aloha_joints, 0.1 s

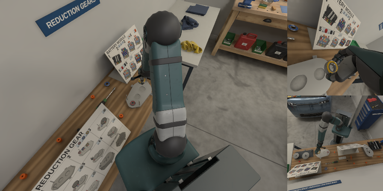R joints 21 34 124 -14 0, 536 -163 127, 0 0 -100, 93 -35 0, 45, tips 15 16 124, 24 76 125, 6 76 125. Torso joints 765. Base. Head -31 56. Camera 1 137 844, 48 -28 -83, -51 -86 0
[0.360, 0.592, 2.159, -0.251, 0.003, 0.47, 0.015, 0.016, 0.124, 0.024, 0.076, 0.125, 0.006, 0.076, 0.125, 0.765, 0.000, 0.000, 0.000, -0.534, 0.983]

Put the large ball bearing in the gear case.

[0.363, 0.725, 2.129, -0.359, -0.001, 0.32, 0.016, 0.029, 0.122, 0.023, 0.068, 0.124, 0.006, 0.070, 0.123, 0.765, 0.000, 0.000, 0.000, -0.534, 0.983]
